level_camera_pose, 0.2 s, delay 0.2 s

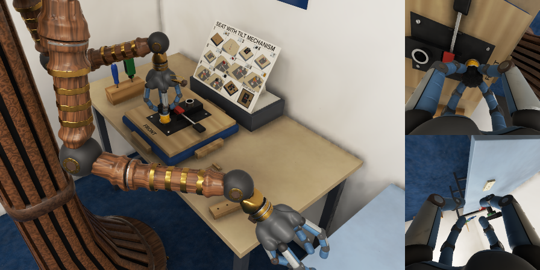R 267 830 512, 68 67 -30, 71 -70 3, 53, tips 0 -37 179, 36 0 179, 0 36 179, -37 0 179. L -176 824 1224, -1 100 -1, 23 -1 -97, 45, tips 0 31 178, 32 0 178, 0 -34 178, -33 0 178. Base. Camera 1772, -1 62 78, 100 2 0
R567707378568567470571430503053t500500500i500500500m500500500r500500500 L456706556499600499523499403045t500500500i500500500m500500500r500500500 B500500500

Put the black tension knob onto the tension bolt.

R567708378568567470571430503054t500501500i501500500 L456706556498600499511499401030t500486493i479500489m500521490r521500489
